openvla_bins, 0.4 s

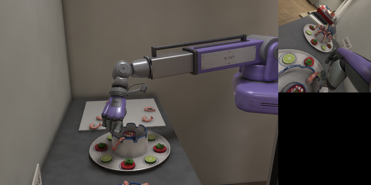R -73 150 903, -6 95 32, -11 31 -94, 9, tips 18 28 104, 18 68 105, 7 36 86, -9 32 78, -18 32 70. Base. Camera 532, -1 -95 -31

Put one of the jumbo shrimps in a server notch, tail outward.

127 134 127 127 26 99 25 128 128 128 128 128 128 128 128 128 128 128 128 128 128 128 128 128 128
